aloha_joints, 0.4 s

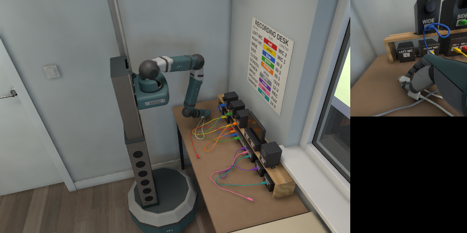R joints -23 95 108 -80 62, 442 204 25, 27 69 -67, 93 -37 0, 6, tips 15 33 124, 15 63 125, 7 44 64. Torso joints 802. Base. Camera -11 -1329 1219, 11 79 -60, 97 -21 -9
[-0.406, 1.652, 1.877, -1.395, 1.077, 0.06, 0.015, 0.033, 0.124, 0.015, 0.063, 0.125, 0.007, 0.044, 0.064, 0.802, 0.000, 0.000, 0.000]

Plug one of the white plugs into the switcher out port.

[-0.474, 1.446, 2.050, -1.289, 1.095, 0.00, 0.016, 0.041, 0.122, 0.017, 0.054, 0.123, 0.007, 0.045, 0.063, 0.802, 0.000, 0.000, 0.000]
